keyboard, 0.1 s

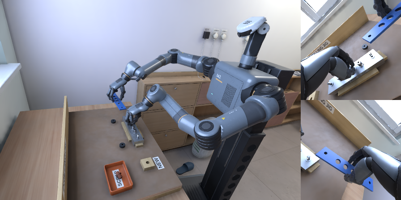R -156 500 934, -1 100 -1, -87 -1 -49, 36, tips 17 20 123, 26 73 125, 6 73 124, -14 43 56. L -38 545 762, -7 100 -2, 92 7 38, 5, tips 17 -38 122, 25 -61 124, 6 -59 124, -14 -43 56. Base. Camera 637, 5 46 89, 99 -12 0

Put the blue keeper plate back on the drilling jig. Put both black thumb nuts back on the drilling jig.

R> x15 L> f1 x5
